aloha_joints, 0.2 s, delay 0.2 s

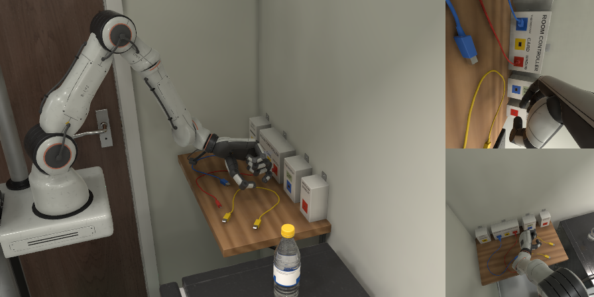R joints -17 33 124 76 -61 -73, 658 -32 79, 26 -80 -54, 96 28 4, 12, tips 25 43 155, 25 91 157, 9 62 105, -14 57 93, -31 56 85. Torso joints 578. Base. Camera 176 -1283 936, 24 85 -47, 95 -30 -4
[-0.297, 0.570, 2.159, 1.327, -1.059, -1.274, 0.09, 0.025, 0.043, 0.155, 0.025, 0.091, 0.157, 0.009, 0.062, 0.105, -0.014, 0.057, 0.093, -0.031, 0.056, 0.085, 0.578, 0.000, 0.000, 0.000]

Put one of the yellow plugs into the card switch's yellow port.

[-0.309, 0.623, 2.022, 1.731, -1.161, -1.393, 0.09, 0.024, 0.043, 0.155, 0.024, 0.091, 0.156, 0.009, 0.062, 0.105, -0.014, 0.057, 0.093, -0.030, 0.056, 0.085, 0.578, 0.000, 0.000, 0.000]
